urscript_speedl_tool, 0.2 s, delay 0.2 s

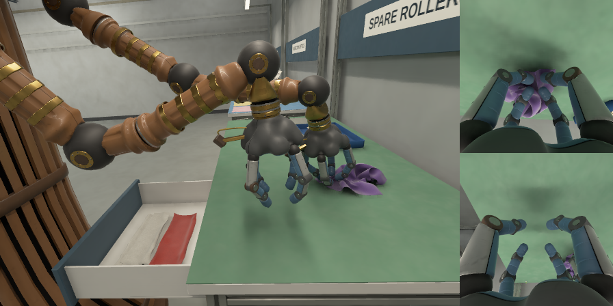R 94 279 485, 14 99 -1, 75 -10 65, 64, tips 0 -42 179, 42 0 179, 0 42 179, -42 0 179. L 290 346 667, 28 95 13, -85 19 49, 26, tips 0 24 176, 21 0 175, 0 -21 175, -21 0 175. Base. Camera 1186, -2 34 94, 100 7 0

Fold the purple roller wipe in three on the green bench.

speedl(in_tool([0.000, 0.000, 0.000, 0.00, 0.00, 0.00]), a=5) # right
rq_move(172) # right
set_thumb([0.000, 0.000, 0.000]) # right
set_index([0.000, 0.000, 0.000]) # right
set_middle([0.000, 0.000, 0.000]) # right
set_ring([0.000, 0.000, 0.000]) # right
speedl(in_tool([0.007, 0.004, 0.000, 0.00, 0.00, 0.00]), a=5) # left
rq_move(229) # left
set_thumb([0.000, -0.006, -0.001]) # left
set_index([-0.008, 0.000, -0.005]) # left
set_middle([0.000, 0.012, -0.005]) # left
set_ring([0.006, 0.000, 0.000]) # left
set_base([0.000, 0.000, 0.00])
